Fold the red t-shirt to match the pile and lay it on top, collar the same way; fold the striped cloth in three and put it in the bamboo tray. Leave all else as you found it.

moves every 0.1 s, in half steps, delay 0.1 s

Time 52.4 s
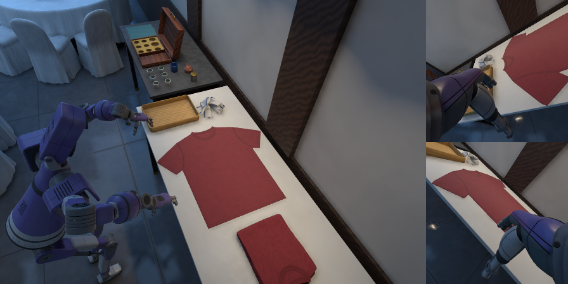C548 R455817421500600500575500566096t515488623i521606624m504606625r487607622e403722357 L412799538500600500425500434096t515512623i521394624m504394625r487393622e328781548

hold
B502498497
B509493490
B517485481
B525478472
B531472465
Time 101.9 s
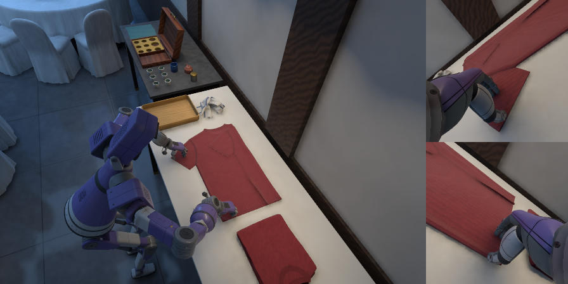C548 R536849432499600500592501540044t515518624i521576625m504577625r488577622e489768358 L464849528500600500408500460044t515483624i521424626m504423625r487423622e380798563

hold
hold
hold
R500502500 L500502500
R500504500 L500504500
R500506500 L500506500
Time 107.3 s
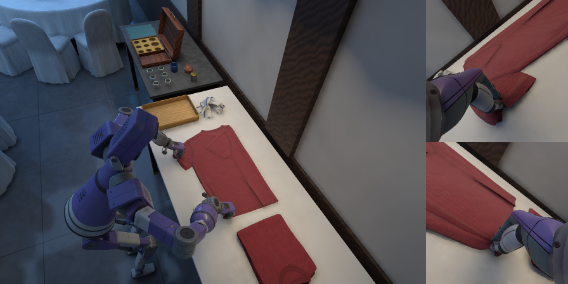C548 R536849432497600499591503541000t517537626i522551626m509553626r488547622e490767358 L464845528499600500408499460000t515462624i521450626m505451625r487453622e380797563

R504484501499500504500 L510452504
R506484500499500504500 L514452506499500501500
R507484501497500506500 L520450509
R508484503496500507500 L525450511499500501500
R508486503496500507500 L528450514500500503500
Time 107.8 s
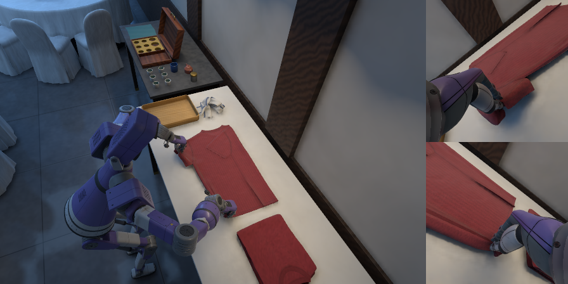C548 R537845432493600497591508540000t517537626i522551626m509553626r488547622e491764360 L468833530498600499408498460000t515462624i521450626m505451625r487453622e386794564

R511484503497500506500 L532452516
R513484504497500506500 L540452517499500501500e540488500
R514484506497500508500 L545456520499500501500
R517486506497500508500 L551458523500500503500
R517488506496500507500 L555464524
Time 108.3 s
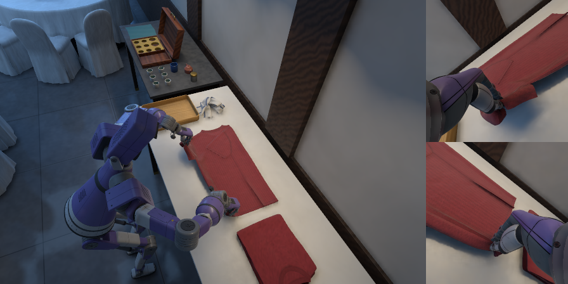C548 R541841433485599494590516540000t517537626i522552626m509553626r488547622e492761364 L480819535495600498409495460000t515462624i521450626m505451625r487453622e397792563

R517490506496500507500 L559470526499500501500
R518490507497500508500 L561474527499500501500
R518494507497500508500 L562482529
R520494509496500507500 L566488530500500500500
R520498509496500507500 L566496530500500503500
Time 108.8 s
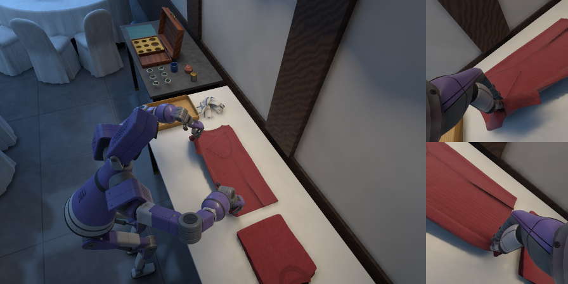C548 R546838435478597490589524539000t517537626i522552626m509553626r488547622e495759371 L497813543494600497409493460000t515462624i521450626m505451625r487453622e412791560

R520500509497500506500 L566502530
R520502506497500506500 L564512527500500500500
R518502507497500508500 L562518529500500500500e544492479
R517506509497500508500 L558524527
R517508506496500507500 L556528526500500500500
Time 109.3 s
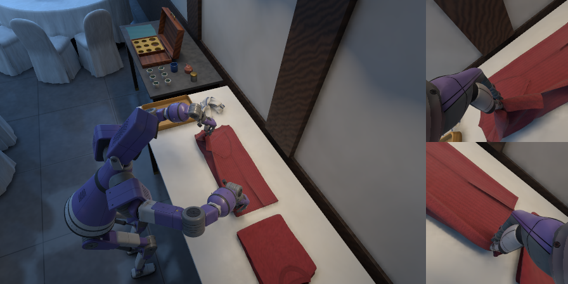C548 R550838437471595488587531538000t517537626i522552626m509553626r488547622e498761378 L513815550491600496409491460000t515462624i521450626m505451625r487453622e426789554

R516508504496500507500 L549534521499500501500
R514510506497500506500 L545538520
R513510504497500506500 L541542519501500501500
R510510504497500506500 L535544516
R508512503497500506500m496486493 L531546514500500500500
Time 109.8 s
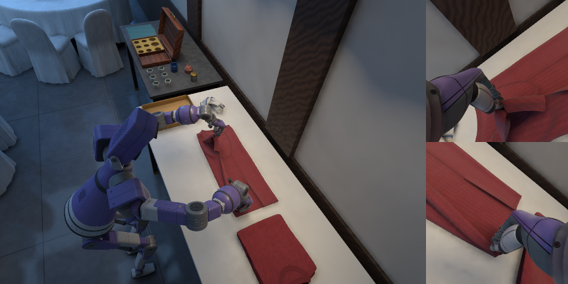C548 R554841438465593485585538537000t517537626i522552626m509553626r488547622e500764385 L526825556489599496409488461000t515462624i521450626m505451625r487453622e436790546

R507514504496500507500 L525546511
R507512501497500506500 L520544509500498500500
R506510503497500506500 L516544507500498503500
R504510501497500506500 L511542506
R503512503499500504500 L510540504
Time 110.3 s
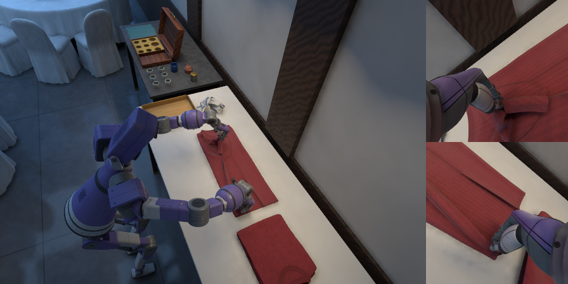C548 R555844439460590482582544536000t517537626i522551626m509553626r488547622e501768391 L532838558488599495409487460000t515462624i521450626m505451625r487453622e442792539

R503512500499500504500e503522508 L506538503500500500500
R501508499499500504500e503522506 L503532500
R500506500e501518501 L500520500
Re500506500
L500502500
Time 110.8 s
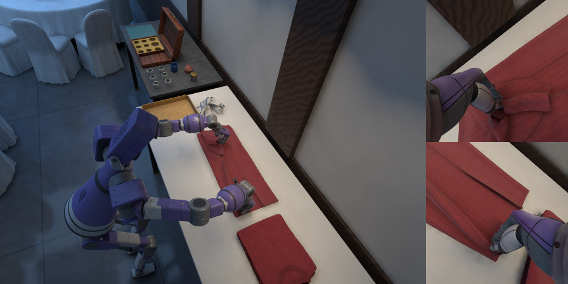C548 R556846439457588482581547536000t517538626i522552626m509553626r488547622e502772393 L533845559488599495409487460000t515462624i521450626m505451625r487453622e443794537

hold
R500500500
hold
L500500500499500501500
Lt506460477r500499500
R503500500501500499500t503534483i498485494m496491495r499506501 L500500500500500500500t504471485i498516492m500504496r500493501
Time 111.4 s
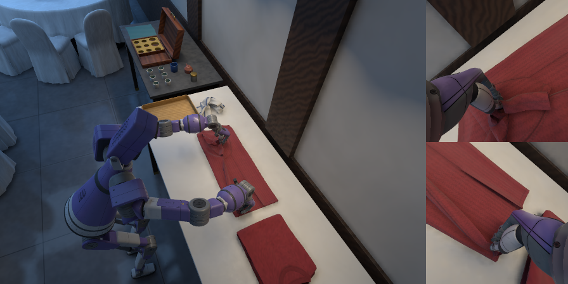C548 R556846439457588482581547536000t517538626i522552626m509553626r488547622e502772393 L533845559487599494409486460000t515462624i521450626m505451625r487453622e444794536

R504500501501500496500t500506496i500505500m496507499r499514501 L501500501501500499500t501497497i500494499m499487500r499484501
R506498503501500493500t498482499i499520500m497518499r500524501 L501500501501500496500t500519501i500479501m500479501r500475500
R507498501503500492500t498477500i499523499m498519500r500523500 L503500500t501524501i500475500m500475501r500475500
R507498501504500493500t499475500i498522498m498517500r501515499 L503500503501500499500t501524501i499477499m500483500r501485499
R508498503504500493500t500489500i499510499m499509500r500508499 L504498501503500497500t500510500i500490499r501493499
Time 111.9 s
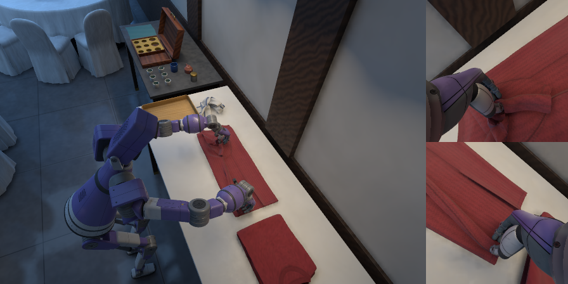C548 R557846440462591483583542536034t515522625i521571626m505570625r487571623e501771391 L533846559489599495409488460035t515478625i521429626m504428626r487426623e443794537

R507498504504500490500t500498500i500502500 L501500501501500496500t500502500i500498500
R508498506504500490500t500502500 L501500501501500496500t500499500
R510498504504500490500r500501500 L503498503501500496500
R511498503504500490500 L504500501
R508498503504500490500 L504500501501500496500
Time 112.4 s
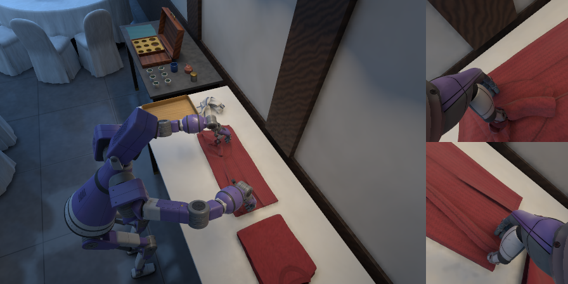C548 R560846441470594487587533538044t515517625i521576626m504576625r487577622e501770388 L534845560492600497409492460044t515483624i521424626m504424625r488423622e442795538

R507498504504500490500
R507500504504500490500 L501500501500500497500
R507500501503500492500 L503500503500500497500
R506500500503500494500 L501500501503500497500
R506500503503500494500 L501500501
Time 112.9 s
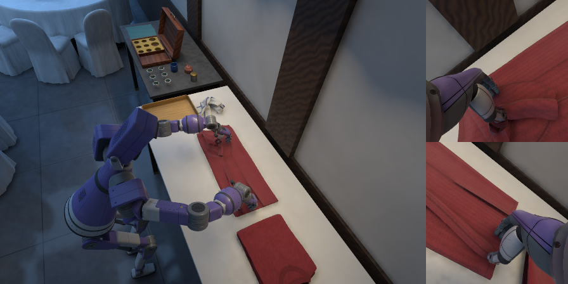C548 R563845442478597490589524539044t515517624i521576626m504576625r487577622e501770386 L535845560495600498409495460044t515483624i521424626m504424625r488423622e441796539

R503500503501500496500
hold
hold
R504502501501500496500 L504500501501500496500
R510504504504500493500 L508500503504500490500
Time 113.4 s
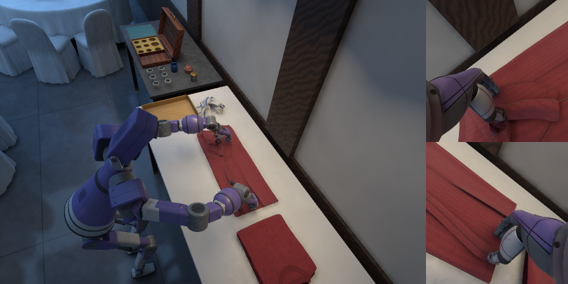C548 R564846442482598492590520539044t515517624i521576626m504576625r487577622e501770385 L536845560497600499408497460044t515483624i521424626m504424625r488423622e441797539

R514504506504500490500 L511500506504500487500
R517504506504500490500 L514500509504500487500
R517504509506500489500 L514500509506500486500
R520504509506500486500 L516500507507500484500
R521502510506500486500 L518498510507500484500
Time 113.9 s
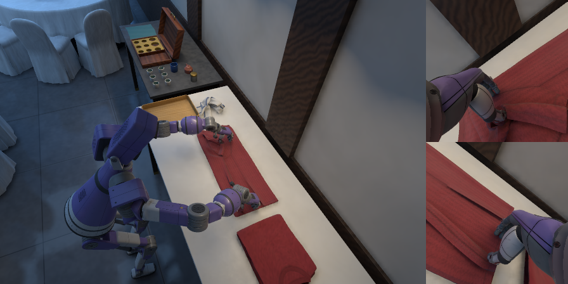C548 R568847444491599496591510540044t515517624i521576626m504576625r487577622e501771386 L539845562508600503409509460044t515483624i521424626m504424625r488423622e439799540

R524502510506500486500 L521498510507500482500e499502504
R528500511507500484500 L525498511507500482500e500502500
R531498514507500484500 L528498514509500483500e507504490
R530498513507500484500 L530494513509500483500e511504486
R524496510507500484500 L530492513507500482500e510500484
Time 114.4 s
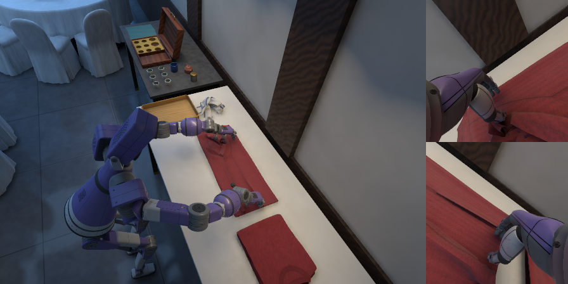C548 R577846448506600503591493540044t515517624i521576626m504576625r487577622e501773388 L548844566526596511412528462044t515483624i521424626m504424625r488423622e440800538

R514494506506500489500 L523492511507500482500
R507490504504500493500 L516488504507500484500
R504480501501500496500 L508482500
R501468501 L504472496
R500462500 L501462496501500499500
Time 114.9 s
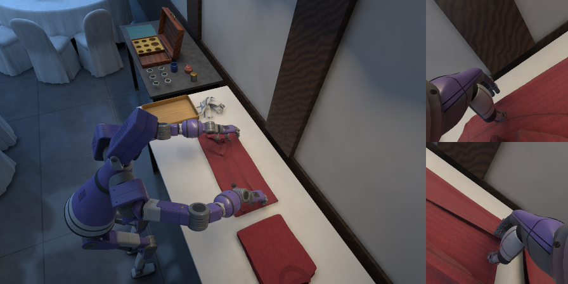C548 R579843449513599506591486540044t515517624i521576626m504576625r487577622e501771387 L552840567536592515415539463044t515483624i521424626m504424625r488423622e441800537

R501460499 L501456496
R500458500 L501454496
R500462500 L500460497
R500480500 L499478499
hold
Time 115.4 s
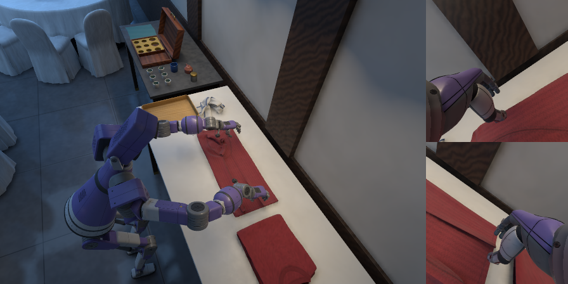C548 R579833449513599506591486540044t515517624i521576626m504576625r487577622e500766385 L552829566536592516416540463044t515483624i521424626m504424625r488423622e440797540

hold
R500500500
hold
L492500497499500504500
L473502496494500511500
L459504496493500516500
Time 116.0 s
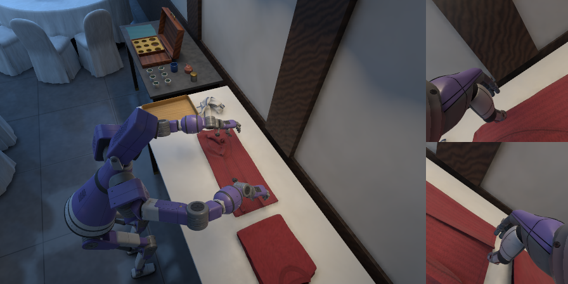C548 R579832449513599506591486540044t515517624i521576626m504576625r487577622e500766385 L551829566534593515415537463044t515483624i521424626m504424625r488423622e438797541

L453508496491500520500
L455514494490500524500
L459518493489500525500
L465526493489500523500
L473536496491500517500
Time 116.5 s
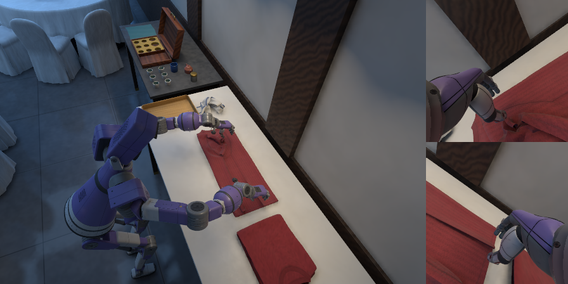C548 R579832449513599506591486540044t515517624i521576626m504576625r487577622e500766385 L538833564515599506410516460044t515483624i521424626m504424625r488423622e434797545

L479548499494500514500e497504500
L484554499494500511500
L492542497496500507500
L497520497
L500504500
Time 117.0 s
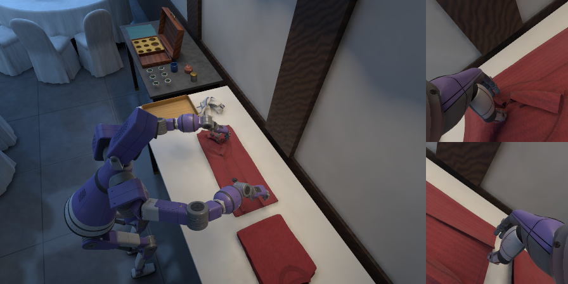C548 R579832449513599506591486540044t515517624i521576626m504576625r487577622e500766385 L533844563505600501408505460044t515483624i521424626m504424625r488423622e434799544

hold
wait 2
Lt500495500i500506500m500505500r500505500
hold
Lt500495500i500506500r500505500
Lt500496500i500506500m500504500r500505500
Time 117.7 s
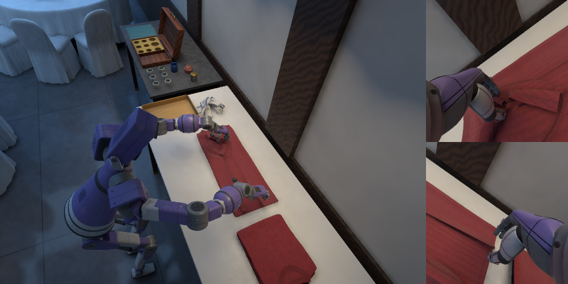C548 R579832449513599506591486540044t515517624i521576626m504576625r487577622e500766385 L533844563505600501408505460036t515479624i521429626m504428625r488427622e434799544

Lt500496500i500506500m500504500r500505500
Lt500496500i500506500m500504500r500505500
Lt500496500i500506500m500504500r500505500
Lt500496500i500506500m500504500r500505500
Lt500495500i500507499m500504500r500505500
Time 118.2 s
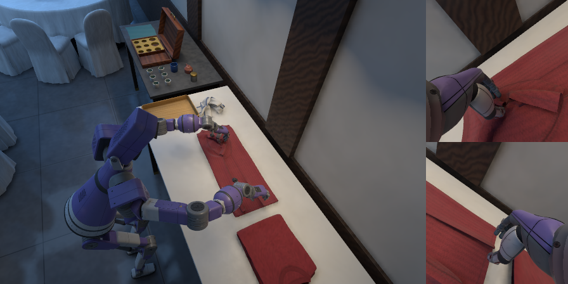C548 R579832449513599506591486540044t515517624i521576626m504576625r487577622e500766385 L533844563505600501408505460023t515474624i521437626m504433625r488434622e434799544

Lt500495500i500507499m500504500r500505500
Lt500495500i500506500m500504500r500505500
Lt499495500i500504500m500504500r500505500
Lt499495500i500505500m500505500r500505500
Lt500494499i500506499m500505500r500505500
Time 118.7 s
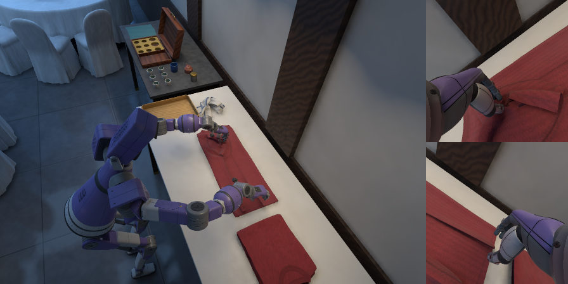C548 R579832449513599506591486540044t515517624i521576626m504576625r487577622e500766385 L533844563505600501408505460010t515467625i521445626m504439625r488442622e434799544

Lt500494499i500506499m500505500r500505500
Lt501494500i500506499m500505500r500505500
Lm500505500r500505500
Lt501493500m500505500r500505500
Lt501496499i499503499m500506500r500504500
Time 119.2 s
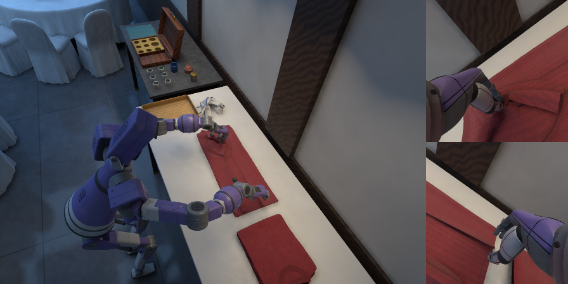C548 R579832449513599506591486540044t515517624i521576626m504576625r487577622e500766385 L533844563505600501408505460002t514465626i522450626m504446626r488450622e434799544

Lm500506499
Lt501486496i499507497m500503498
Lt503470488i498516493m501506495
Lt506456478i497523488m501510493
Lt507453474i496526486m501512493
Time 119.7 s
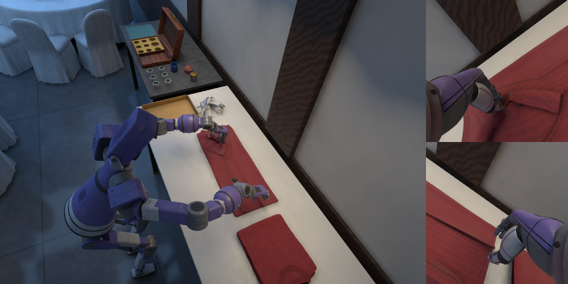C548 R579832449513599506591486540044t515517624i521576626m504576625r487577622e500766385 L533844563505600501408505460000t514464626i521451625m504449625r488453622e434799544

hold
Lm502509495
hold
hold
L507490504501500499500
L514480509504500496500
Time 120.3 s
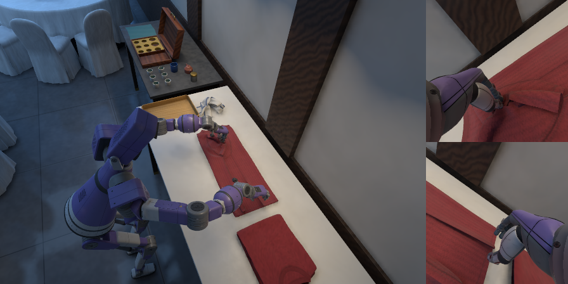C548 R579832449513599506591486540044t515517624i521576626m504576625r487577622e500766385 L534844563505600502408505460000t514461625i522449626m502452623r488453622e435798544

L520474509504500493500
L521478510504500493500
L523488511504500493500
L523496511504500490500
L521502510506500486500
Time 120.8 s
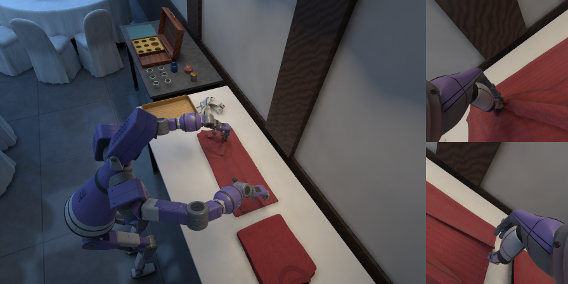C548 R579832449513599506591486540044t515517624i521576626m504576625r487577622e500766385 L540839566512599506409513461000t514461625i522449626m502452623r488453622e438796542

L521506510506500486500
L521512510506500489500
L518516507506500489500
L516520507504500490500
L514520506503500492500
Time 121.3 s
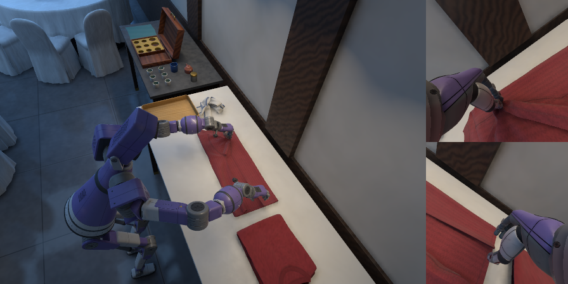C548 R579832449513599506591486540044t515517624i521576626m504576625r487577622e500766385 L546843569524597511411526462000t514461625i522449626m502452623r488453622e440799539

L508512503503500494500
hold
L500500500
hold
Lt506457475i496527485
L499500499t504470485i497516492m502502498r499493501
